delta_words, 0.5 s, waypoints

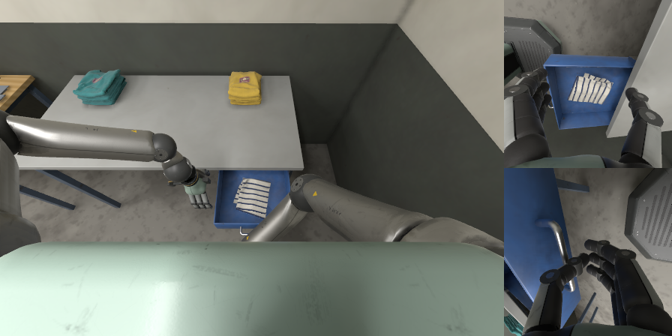R 12 892 122, 1 86 50, -2 50 -86, 0, tips 0 -7 144, 23 4 145, 0 8 147, -23 3 146. L -186 685 289, 11 98 14, 0 -14 99, 120, tips 0 70 145, 23 -68 146, 0 -68 147, -23 -68 147. Base. Head 0 60. Camera 1585, 0 87 50, 100 0 0

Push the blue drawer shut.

R right 1 away 29 tipnear 1 open 1t500502500i500500500m500496499r500500500 L left 1 tipleft 1 close 1t500498500i500501500m500500500r500501500 B500500500 E500499
